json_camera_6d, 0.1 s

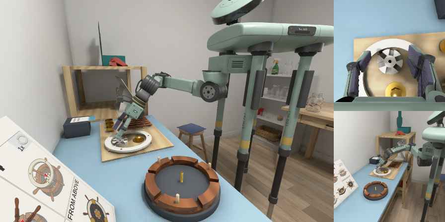R -213 90 670, -57 82 3, -33 -26 91, 78. Base. Camera 1144, 0 -96 -28
{"arm": {"position": [-0.213, 0.090, 0.670], "rotation": [-0.754, -0.509, -0.416, -0.325, -0.262, 0.909], "gripper": 0.078}, "base": [0.000, 0.000, 0.000]}

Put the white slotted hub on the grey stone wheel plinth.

{"arm": {"position": [-0.212, 0.093, 0.670], "rotation": [-0.753, -0.510, -0.415, -0.325, -0.260, 0.909], "gripper": 0.078}, "base": [0.000, 0.000, 0.000]}
